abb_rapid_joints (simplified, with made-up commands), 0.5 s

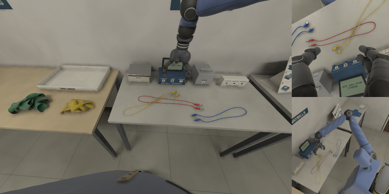R joints 127 21 -120 108 -65 28 101, 713 -46 241, -1 0 -100, 29 96 0, 115, tips 0 -72 177, 15 65 178, -15 65 178. Torso joints 623. Base. Camera 134 14 638, 66 15 -73, 22 -97 0
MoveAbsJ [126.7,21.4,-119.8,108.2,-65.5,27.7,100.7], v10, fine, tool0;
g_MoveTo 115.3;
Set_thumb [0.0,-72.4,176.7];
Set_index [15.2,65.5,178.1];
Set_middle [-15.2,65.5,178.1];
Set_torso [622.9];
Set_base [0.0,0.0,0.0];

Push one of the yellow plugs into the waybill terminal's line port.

MoveAbsJ [116.5,17.0,-118.9,103.8,-64.3,19.5,131.9], v300, fine, tool0;
g_MoveTo 77.5;
Set_thumb [0.0,-55.9,176.7];
Set_index [15.2,42.2,178.0];
Set_middle [-15.2,42.2,178.0];
